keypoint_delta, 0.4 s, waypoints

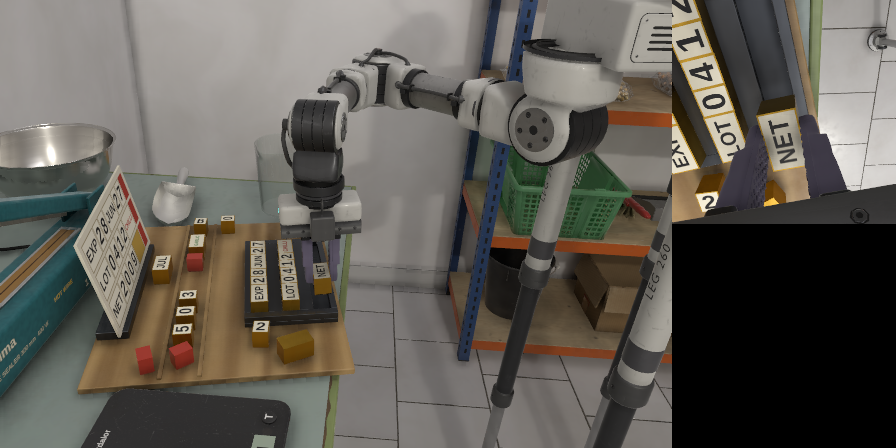R -7 446 681, 4 100 0, 99 -4 14, 24. Base. Camera 521, 2 47 88, 100 -3 0

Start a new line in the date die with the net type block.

R508527495497498503477503500 B500500500
